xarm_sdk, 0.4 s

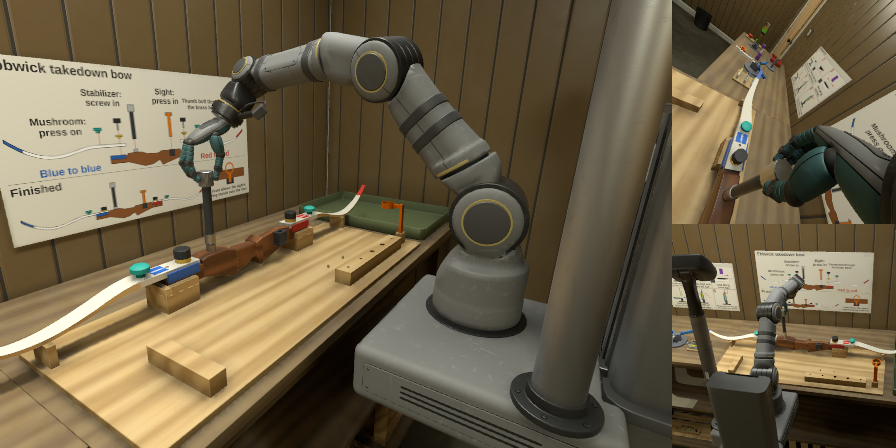R 583 71 249, 0 0 -100, 51 86 0, 22, tips 13 21 105, 20 55 105, 5 56 105. Base. Camera -30 578 388, 50 -82 -29, -85 -53 3
arm.set_servo_cartesian([583.3, 71.1, 249.1, -179.9, -0.3, 149.6])
arm.set_gripper_position(234)
arm.move_thumb(13.3, 20.5, 104.7)
arm.move_index(20.3, 54.8, 105.4)
arm.move_middle(4.6, 55.9, 104.8)
base.move(0.0, 0.0, 0.0)

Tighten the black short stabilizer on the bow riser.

arm.set_servo_cartesian([583.3, 71.2, 247.8, -179.6, -0.1, 92.5])
arm.set_gripper_position(77)
arm.move_thumb(16.1, 47.6, 94.1)
arm.move_index(17.8, 41.3, 100.9)
arm.move_middle(4.6, 45.4, 100.3)
